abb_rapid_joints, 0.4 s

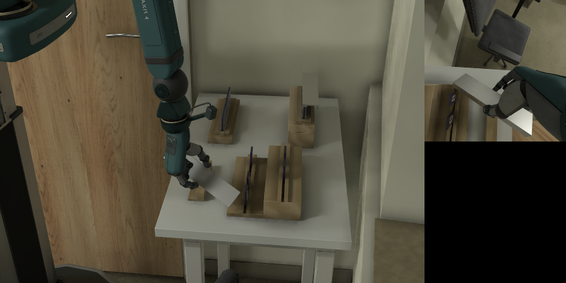R joints 9 61 110 3 112, 514 -42 100, 38 51 -77, -35 -70 -63, 24, tips 15 20 124, 15 72 126, 7 45 63. Torso joints 861. Camera 863 -1126 884, -24 82 -52, 96 27 -2
MoveAbsJ [8.6,61.1,110.1,3.5,112.0], vmax, fine, tool0;
g_MoveTo 23.6;
Set_thumb [15.0,19.9,124.3];
Set_index [15.3,72.5,125.5];
Set_middle [6.5,44.5,62.6];
Set_torso [861.2];

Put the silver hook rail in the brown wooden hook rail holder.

MoveAbsJ [2.1,61.2,102.7,26.4,136.8], vmax, fine, tool0;
g_MoveTo 8.2;
Set_thumb [16.6,38.1,120.3];
Set_index [17.5,53.5,121.1];
Set_middle [6.5,44.6,62.6];
